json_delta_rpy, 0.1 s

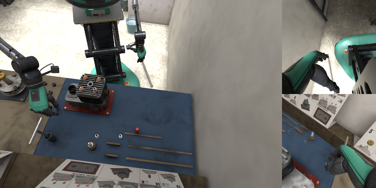R 556 -246 878, 4 20 -98, 98 -17 0, 1, tips 15 35 125, 16 58 126, 6 44 66, -10 42 59, -22 41 54. L 73 212 636, -60 -27 -76, -63 -43 65, 96, tips 15 12 123, 21 -106 124, 4 -106 125, -13 -107 122, -28 -104 102. Base. Camera 884 17 1522, -46 16 -87, 23 97 6

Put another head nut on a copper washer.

{"right": {"position": {"x": -7.7, "y": 10.8, "z": 17.5}, "rotation": {"roll": 0.2, "pitch": -0.2, "yaw": 5.0}, "grip": 0.00}}
